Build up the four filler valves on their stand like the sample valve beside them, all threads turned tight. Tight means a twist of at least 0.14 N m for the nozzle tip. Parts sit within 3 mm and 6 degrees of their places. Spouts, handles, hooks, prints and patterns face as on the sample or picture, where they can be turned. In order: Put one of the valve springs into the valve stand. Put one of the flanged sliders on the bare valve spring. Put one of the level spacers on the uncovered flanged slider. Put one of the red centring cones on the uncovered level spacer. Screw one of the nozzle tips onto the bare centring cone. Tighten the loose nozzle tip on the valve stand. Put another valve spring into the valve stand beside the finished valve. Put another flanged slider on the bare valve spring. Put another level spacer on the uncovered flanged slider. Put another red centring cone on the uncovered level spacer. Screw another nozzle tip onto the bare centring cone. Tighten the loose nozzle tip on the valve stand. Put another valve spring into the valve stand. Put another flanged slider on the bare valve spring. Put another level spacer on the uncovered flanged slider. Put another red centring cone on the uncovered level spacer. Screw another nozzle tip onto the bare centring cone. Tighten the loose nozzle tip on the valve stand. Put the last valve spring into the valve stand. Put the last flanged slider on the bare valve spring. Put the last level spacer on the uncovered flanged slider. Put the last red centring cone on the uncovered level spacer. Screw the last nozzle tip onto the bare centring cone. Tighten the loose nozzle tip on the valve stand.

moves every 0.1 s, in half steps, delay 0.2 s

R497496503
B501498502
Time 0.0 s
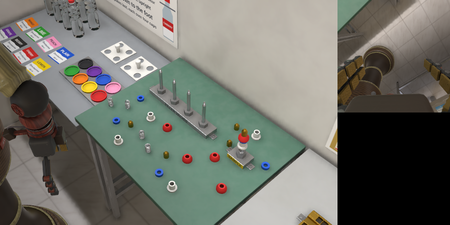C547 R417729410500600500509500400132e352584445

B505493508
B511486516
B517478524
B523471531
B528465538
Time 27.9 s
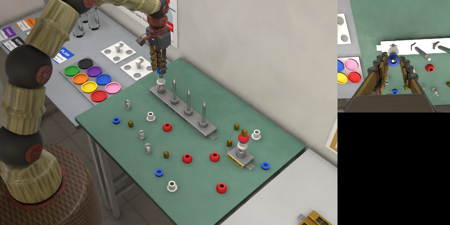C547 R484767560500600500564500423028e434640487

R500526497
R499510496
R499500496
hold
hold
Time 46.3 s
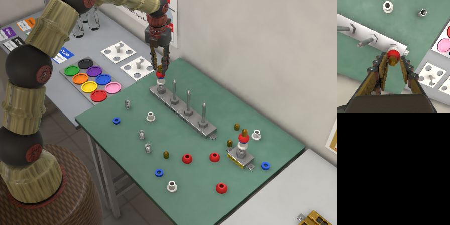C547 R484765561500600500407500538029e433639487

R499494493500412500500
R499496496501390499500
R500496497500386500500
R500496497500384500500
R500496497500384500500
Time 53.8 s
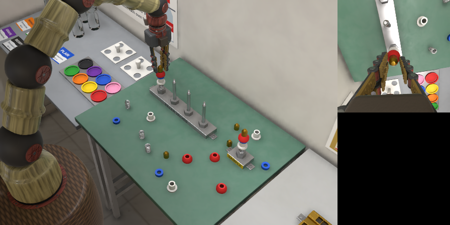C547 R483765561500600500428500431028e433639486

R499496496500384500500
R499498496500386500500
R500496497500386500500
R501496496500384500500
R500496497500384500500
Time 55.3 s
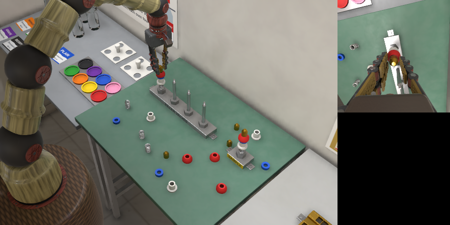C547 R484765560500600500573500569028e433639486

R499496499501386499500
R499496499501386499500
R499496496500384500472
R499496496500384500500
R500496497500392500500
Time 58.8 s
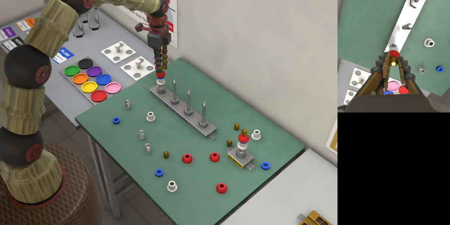C547 R484765560500600499443500418019e433639486

R499496499503614500500
R499496499501614499500
R500496497500616500500
R500496497500608500510
R500496497501570499509
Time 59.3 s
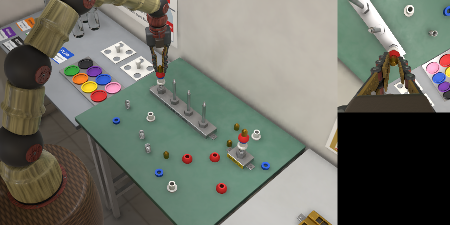C547 R484765561500600500400500497019e433639486

hold
R500496497500504500500
hold
hold
R500496497500492500500
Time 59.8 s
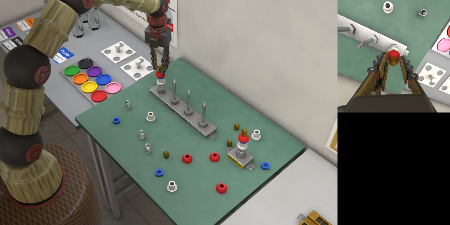C547 R484765561500600500408500538028e433640486

R499496496500454500500
R499496496501412499500
R499496496501390499500
R499496496500386500500
R499496496500386500500
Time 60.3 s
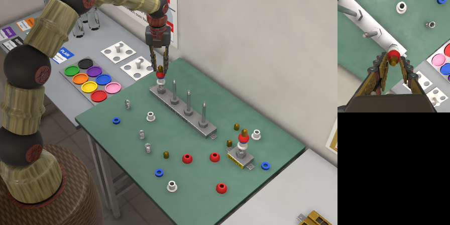C547 R484765561500600500401500487028e433639486

R500498497500386500500
R500496497500384500500
R500496497500384500500
R500496494500386500500
R500498494499386499472
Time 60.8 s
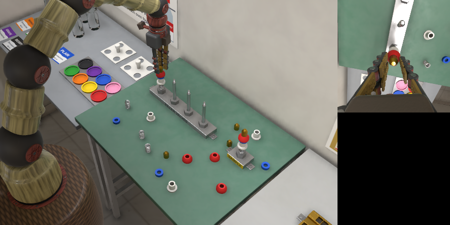C547 R484765561500600500462500408028e433639486

R500496497499386499500
R500496497500394500500
R500496497500432500500
R500496497500472500500
R500496497
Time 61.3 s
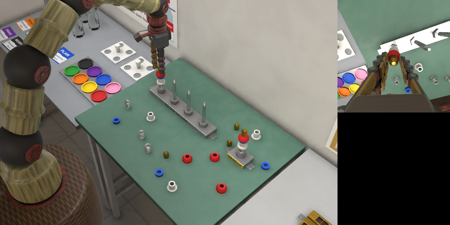C547 R484765560500600500549500413024e433640486

Re510498510
hold
hold
hold
R500494497503546500500
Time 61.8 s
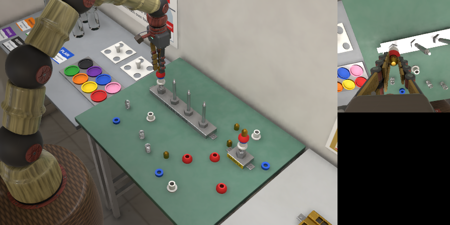C547 R484765560500600499551500414019e433639486

R500494497503594500500
R500492497501614501500
R500490497503614500500
R500490497503614500500
R500488497501614499500
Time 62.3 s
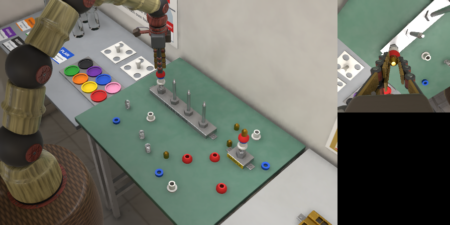C547 R484765560500600500480499402019e433639486

R500488497501616499500
R500488497501616499500
R499490499501616501500
R500490497500616500500
R500490497501616499500
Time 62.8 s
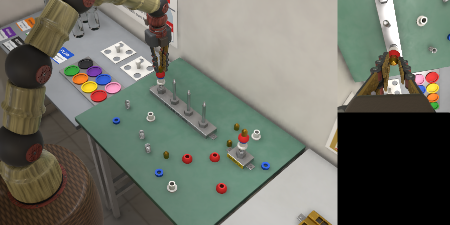C547 R484765560499600500406499466020e433639486

R499492499501608499500
R500492497500572500500
hold
hold
hold
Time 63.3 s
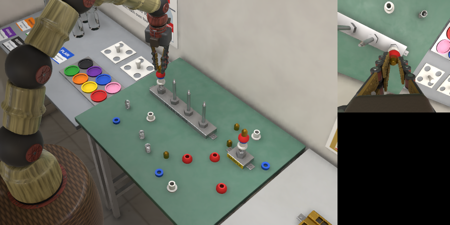C547 R484764561500600500407500537019e433639486

R500494497501500499510
hold
hold
hold
hold
hold
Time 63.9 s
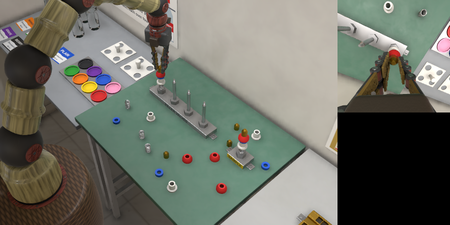C547 R484764561500600500407500538023e433639486

R499494496499500501508
R499484496500498500500
R496474496500488500500
R493466493500474500500
R482470487500458500500
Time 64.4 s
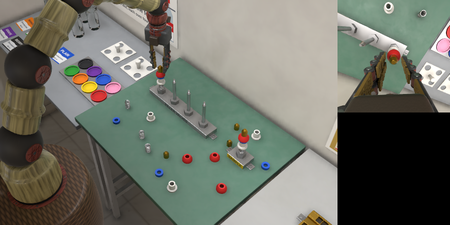C547 R483761561500600500406500534037e432637485

R462480478500442500500
R445496470500426500500
R439506467500410500500
R438516466500400500500
R442524467500392500500
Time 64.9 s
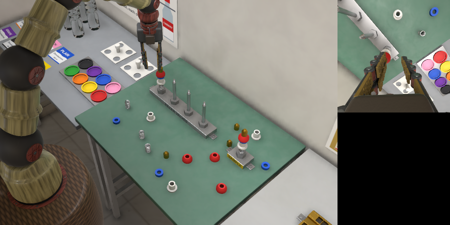C547 R473759555500600500403501478037e426631480

R444534468499388501500
R449538471499386501500
R451542473499388501500
R454546473500390500500
R458552474500394500500
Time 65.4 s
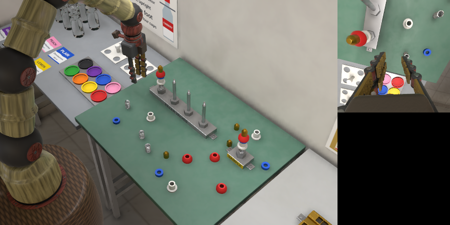C547 R459768548500600500467500406037e420630478

R462554478500398500500
R468554481500410500500
R476554484500424500500
R483546489500442500500
R490532493500462500500
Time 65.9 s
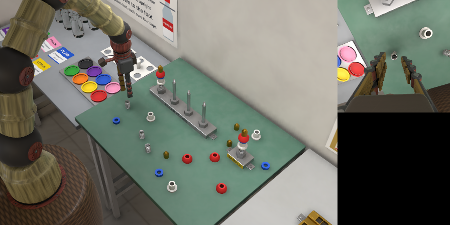C547 R450783543500600500549500413037e419634482

R494516494500482500500
R499502496501494501500
hold
hold
hold
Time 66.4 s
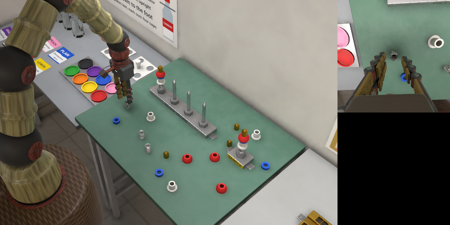C547 R448788543500600500564500424037e420636484

R501522499
R503546497501500499463
R503546497
R501524499
R500506497
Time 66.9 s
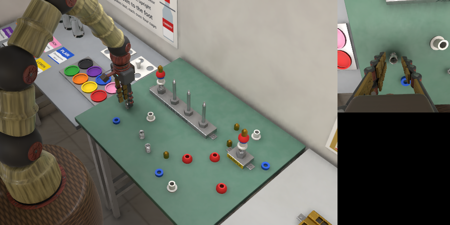C547 R449795543500600500564500423037e421639486

R497500494500500500500
hold
hold
hold
hold
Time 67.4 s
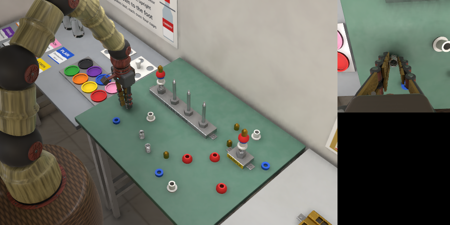C547 R449797543500600500564500423020e422641488

R506478497
R516458499
R535434499
R555422496
R572416499
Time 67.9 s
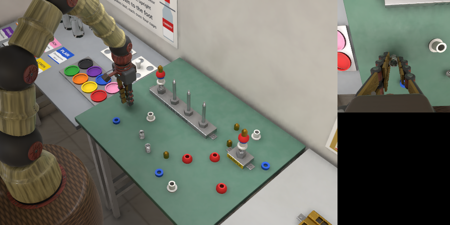C547 R452790543500600500564500424019e422637484

R576420501
R579424501
R582428501
R585432498
R586434499
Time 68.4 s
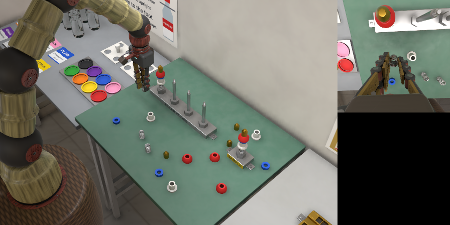C547 R472770543499600500564501423019e427632477

R589440499
R589446499
R574462498
R551478498
R524490499
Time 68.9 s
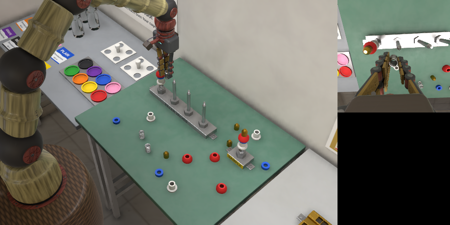C547 R495756544499600500564501423019e435632475

hold
hold
hold
R499506496
R497514497
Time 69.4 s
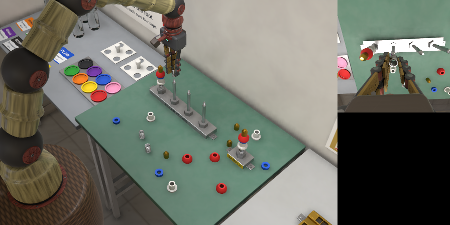C547 R498755544500600500564500423019e437633475

R497524497
R497528497
R499530496
R500530497
R500534497
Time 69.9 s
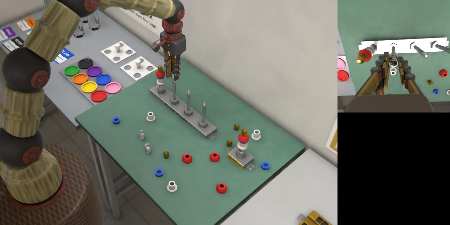C547 R497762544500600500564500423019e438636477

R500542497
R500558497
R500570497
R500570497
R500562497501500499511
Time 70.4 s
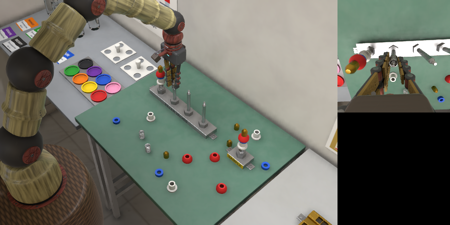C547 R497776544500600500564500423019e442642481

R497542497
R497524497
R500508497
hold
hold
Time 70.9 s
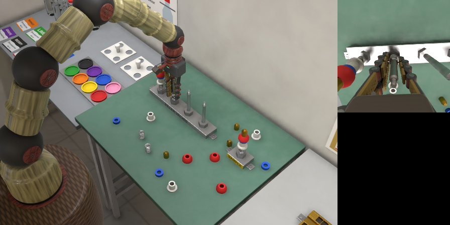C547 R497787544500600500564500423030e445647484

hold
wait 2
R500474497500500500513
R500446497
R500412497
R496394496
